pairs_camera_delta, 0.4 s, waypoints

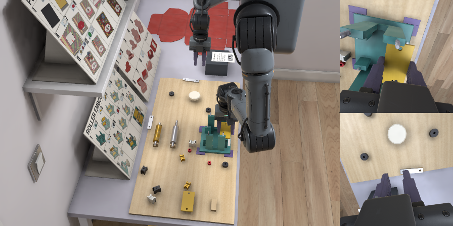R 139 -236 2113, 1 80 60, -99 -7 12, 26. L 234 68 1910, 4 71 70, 99 7 -12, 44. Base. Camera 1498, -3 -71 -71

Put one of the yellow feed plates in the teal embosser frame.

R: position x=+0 y=+0 z=+0 rotation rx=+0.0 ry=+0.0 rz=+0.1 | L: position x=+0 y=+5 z=+5 rotation rx=+0.1 ry=+0.0 rz=+0.0 grip=-10 | base forward=+0 left=+0 turn_left=+0.0
